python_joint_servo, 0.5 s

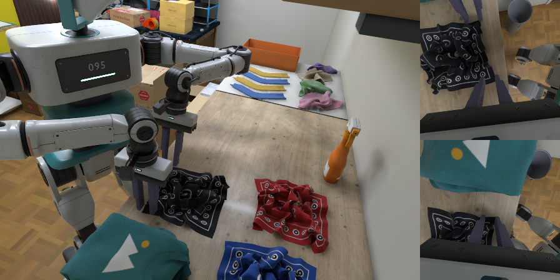R joints 93 20 -94 93 -87 87 -44, 452 -45 889, 0 0 -100, -88 -47 0, 28. L joints 88 46 -87 131 86 -82 24, 345 108 902, 9 -17 -98, -88 -47 1, 28. Torso joints 326. Base. Camera 887 -285 1466, -56 59 -58, 68 73 9
right.servo_j([1.622, 0.343, -1.643, 1.630, -1.524, 1.513, -0.775])
right.gripper.move(0.028)
left.servo_j([1.544, 0.800, -1.521, 2.294, 1.504, -1.428, 0.418])
left.gripper.move(0.028)
torso.move(0.326)
base.move(0.000, 0.000, 0.000)

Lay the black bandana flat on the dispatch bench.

right.servo_j([1.619, 0.342, -1.667, 1.629, -1.528, 1.487, -0.776])
left.servo_j([1.527, 0.800, -1.585, 2.294, 1.441, -1.375, 0.424])
torso.move(0.325)
